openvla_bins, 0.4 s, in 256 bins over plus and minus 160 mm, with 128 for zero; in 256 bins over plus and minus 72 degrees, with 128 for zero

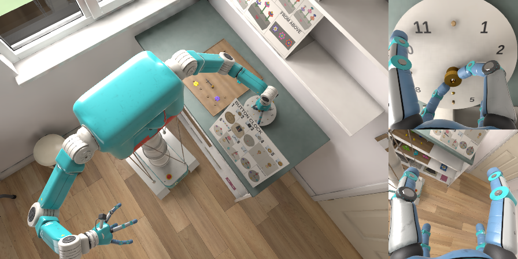R -273 367 1047, 65 -14 75, 34 93 -12, 126, tips 0 -73 123, 72 0 123, 0 72 123, -72 0 123. L 395 -118 1613, 0 31 95, 99 16 -5, 22, tips 0 19 111, 86 0 117, 0 -17 111, -86 0 117. Base. Camera 2346, 1 -32 -95

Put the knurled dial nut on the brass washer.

128 128 128 128 128 128 255 128 128 128 128 128 128 128 128 128 128 128 128 128 130 132 128 128 128 13 128 128 128 129 128 127 128 128 128 127 128 127 128 128 128
